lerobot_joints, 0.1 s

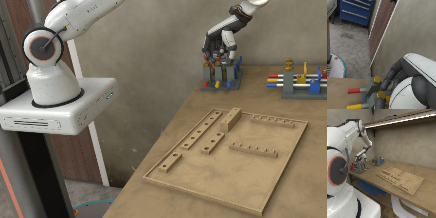R joints -35 59 52 -14 119 -157, 501 408 98, -9 -20 -98, -89 46 -1, 8, tips 25 45 154, 25 88 157, 9 62 105, -14 57 94, -30 55 84. Torso joints 547. Base. Camera 798 -848 541, -36 83 -42, 93 34 -13
{"j1.pos": -35.0, "j2.pos": 59.5, "j3.pos": 51.7, "j4.pos": -13.7, "j5.pos": 119.2, "j6.pos": -157.5, "grip.pos": 6, "thumb_x.pos": 24.6, "thumb_y.pos": 45.3, "thumb_z.pos": 154.4, "index_x.pos": 25.0, "index_y.pos": 87.6, "index_z.pos": 156.8, "middle_x.pos": 8.6, "middle_y.pos": 61.7, "middle_z.pos": 104.8, "ring_x.pos": -14.3, "ring_y.pos": 56.9, "ring_z.pos": 94.1, "little_x.pos": -30.2, "little_y.pos": 55.3, "little_z.pos": 84.4, "t1.pos": 546.8, "forward.pos": 0.0, "left.pos": 0.0, "turn_left.pos": 0.0}

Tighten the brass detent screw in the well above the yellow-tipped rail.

{"j1.pos": -34.7, "j2.pos": 58.9, "j3.pos": 52.9, "j4.pos": -11.9, "j5.pos": 117.4, "j6.pos": -155.3, "grip.pos": 7, "thumb_x.pos": 24.6, "thumb_y.pos": 42.0, "thumb_z.pos": 154.2, "index_x.pos": 26.0, "index_y.pos": 82.6, "index_z.pos": 156.8, "middle_x.pos": 8.4, "middle_y.pos": 62.1, "middle_z.pos": 105.0, "ring_x.pos": -14.4, "ring_y.pos": 57.4, "ring_z.pos": 93.7, "little_x.pos": -29.8, "little_y.pos": 55.2, "little_z.pos": 84.4, "t1.pos": 546.8, "forward.pos": 0.2, "left.pos": 0.1, "turn_left.pos": 0.0}
